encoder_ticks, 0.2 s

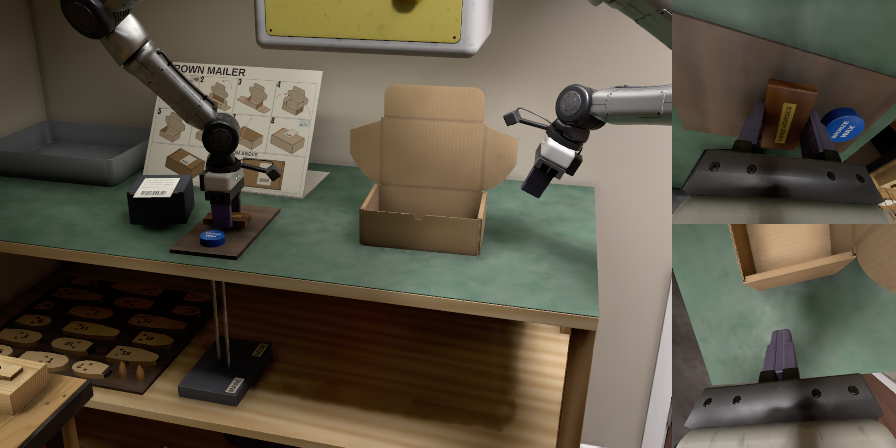R joints 17 55 -56 114 63 -59 -47, 334 -221 971, -2 42 -91, 100 3 0, 0. L joints 48 64 -114 106 41 -42 -16, 265 378 874, 0 0 -100, -99 -10 0, 44. Torso joints 741. Base. Camera -1067 -268 1468, 88 27 -39, 29 -96 -1
2245,2676,1413,3349,2767,1371,1514,0,2598,2778,752,3251,2517,1566,1871,44,741,0,0,2048

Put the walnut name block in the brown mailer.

2245,2676,1413,3349,2767,1371,1514,0,2618,2807,756,3295,2527,1541,1861,39,741,0,0,2048
